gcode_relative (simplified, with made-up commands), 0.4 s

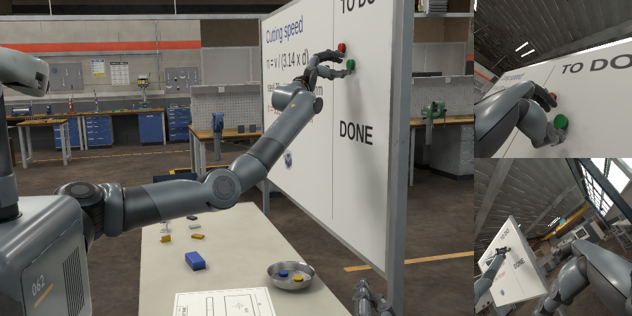R 499 -107 1228, -1 99 -12, 91 6 42, 96, tips 17 -13 122, 29 106 123, 6 107 125, -18 107 121. L 724 655 1551, 98 19 3, 17 -74 -65, 47, tips 17 -15 124, 26 -78 125, 6 -79 125, -13 -40 67. Camera 384 -587 1523, 2 98 -18, 100 -3 -4

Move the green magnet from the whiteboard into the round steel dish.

T2 G91 G1 X12.7 Y1.0 Z-0.3
